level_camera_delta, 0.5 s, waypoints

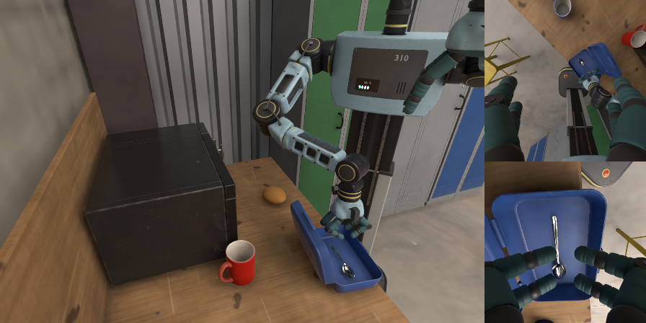R 279 607 609, 1 99 -10, 99 0 14, 17, tips 19 -16 109, 19 17 109, -19 18 109, -19 -18 109. L 331 153 421, 0 100 0, -88 0 47, 112, tips 19 66 131, 19 -66 131, -19 -66 131, -19 66 131. Camera 675, -1 49 87, 100 3 0

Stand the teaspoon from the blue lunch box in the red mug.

R492544498500498500490t500502499i500497500m500496500r500504500 L499500500
